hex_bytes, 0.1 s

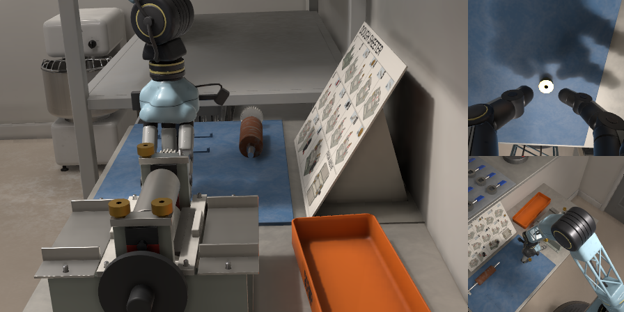R -122 442 1118, 0 100 1, -3 1 -100, 35, tips 0 -30 176, 30 125 157, 0 28 178, -30 125 157. Camera 503, -1 35 94, 100 4 0

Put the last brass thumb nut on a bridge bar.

8067FF8047FF7F77F0C63800800800800800800800800800800800800
